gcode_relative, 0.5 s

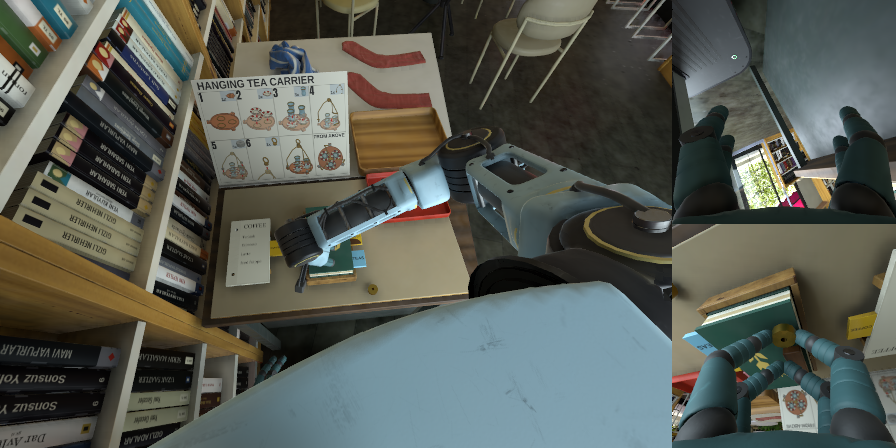R 394 -120 878, 28 -22 -94, 63 78 1, 19, tips 19 -18 131, 19 18 131, -19 6 127, -19 -6 127. L 184 86 649, 24 -71 -66, 88 -12 46, 112, tips 19 66 131, 19 -66 131, -19 -66 131, -19 66 131. Base. Head -27 60. Camera 111 -30 1530, 44 -23 -87, -46 -89 0

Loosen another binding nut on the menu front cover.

T1 G91 G1 X-0.8 Y15.6 Z-0.1 A-0.3 B0.3 C62.0 S4.3
T1 M100 (thumb) -0.4 -1.1 0.1
T1 M100 (index) 0.5 2.2 1.1
T1 M100 (middle) 0.0 2.1 1.1
T1 M100 (ring) 0.0 -1.2 1.2
T2 G91 G1 X0.1 Y-0.3 Z0.0
